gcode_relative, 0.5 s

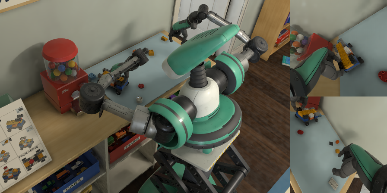R 430 -340 177, -2 -1 -100, 93 38 -2, 28, tips 15 17 124, 15 77 125, 6 43 74, -10 41 66, -21 39 60. L 495 37 89, -3 10 -99, -97 -25 0, 16, tips 15 -25 124, 15 -66 125, 7 -45 63, -11 -42 56, -22 -42 51. Base. Camera -280 829 1140, 42 -55 -72, -75 -66 6

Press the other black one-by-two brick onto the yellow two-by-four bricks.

T1 G91 G1 X0.0 Y0.0 Z0.0 A0.0 B0.0 C0.0 S28.0
T2 G91 G1 X1.6 Y-2.7 Z-7.0 A0.0 B0.0 C0.0 S0.6
